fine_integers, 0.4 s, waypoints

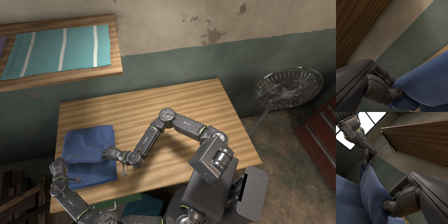R 600 69 156, 65 9 -76, 75 8 65, 1, tips 15 31 104, 17 48 107, 1 42 108, -11 39 103, -23 40 92. L 777 193 159, 49 -38 -78, -62 48 -62, 1, tips 19 -31 104, 17 -45 106, 7 -42 106, -11 -38 102, -23 -40 92. Base. Camera 120 321 1202, 23 -53 -82, -90 -43 2
59977,6870,15610,17262,19273,7313,125,1488,3149,10440,1749,4833,10665,93,4235,10751,-1076,3919,10272,-2291,4013,9211,77745,19252,15948,-12013,24392,-8547,56,1871,-3062,10436,1665,-4528,10562,682,-4228,10647,-1056,-3830,10245,-2339,-4010,9220,0,0,0

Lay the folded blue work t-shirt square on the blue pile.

58829,7900,13977,19110,18032,5847,0,1713,6259,8812,1664,2741,9699,489,2970,10064,-1033,3854,10244,-2284,4011,9212,75978,21545,13979,-11293,25319,-8169,0,1663,-6075,8847,1631,-2768,9720,383,-3126,10022,-1030,-3853,10203,-2276,-3976,9201,2,11,1
